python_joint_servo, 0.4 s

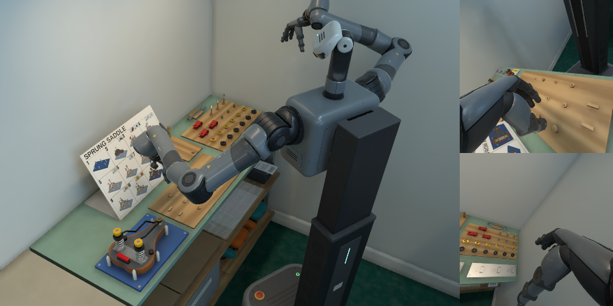R joints 61 87 -32 123 80 -85 53, 551 -253 501, 0 0 -100, 100 0 0, 96, tips 17 -13 122, 29 106 123, 6 107 125, -18 107 121. L joints 3 59 -6 95 95 -89 -87, 433 395 106, -1 1 -100, 8 100 1, 34, tips 17 -21 124, 26 -72 125, 6 -72 124, -13 -40 67. Torso joints 758. Base. Camera -789 953 1287, 65 -44 -62, -54 -84 3
right.servo_j([1.058, 1.513, -0.555, 2.152, 1.395, -1.479, 0.917])
right.gripper.move(0.096)
right.move_thumb(0.017, -0.013, 0.122)
right.move_index(0.029, 0.106, 0.123)
right.move_middle(0.006, 0.107, 0.125)
right.move_ring(-0.018, 0.107, 0.121)
left.servo_j([0.055, 1.025, -0.102, 1.650, 1.663, -1.556, -1.514])
left.gripper.move(0.034)
left.move_thumb(0.017, -0.021, 0.124)
left.move_index(0.026, -0.072, 0.125)
left.move_middle(0.006, -0.072, 0.124)
left.move_ring(-0.013, -0.040, 0.067)
torso.move(0.758)
base.move(0.000, 0.000, 0.000)

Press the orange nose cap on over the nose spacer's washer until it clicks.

right.servo_j([1.057, 1.514, -0.554, 2.152, 1.396, -1.478, 0.917])
left.servo_j([0.358, 0.856, -0.364, 1.496, 1.561, -1.648, -1.638])
